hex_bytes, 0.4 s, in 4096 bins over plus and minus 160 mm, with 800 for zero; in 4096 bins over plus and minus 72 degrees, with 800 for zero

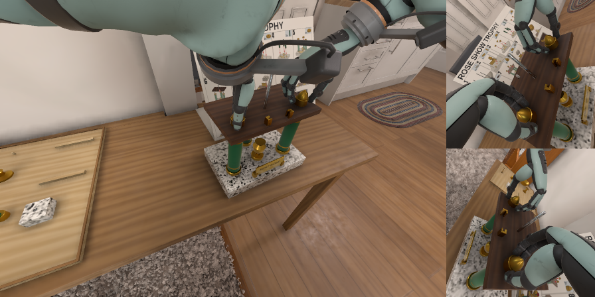R 160 176 303, 0 100 0, -100 0 8, 24, tips 13 21 104, 20 58 105, 5 58 105. L 26 176 236, 0 100 0, -14 0 -99, 26, tips 13 -20 105, 20 -58 105, 6 -59 106. Base. Head 0 21. Camera 369, 0 74 67, 100 0 0

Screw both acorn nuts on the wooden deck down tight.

8087FD8087FF80186FC457FD82F7FF8007D380F8007CD8018057FD8077FF800861C157FD7D97F38008148008008207F2800800800800800
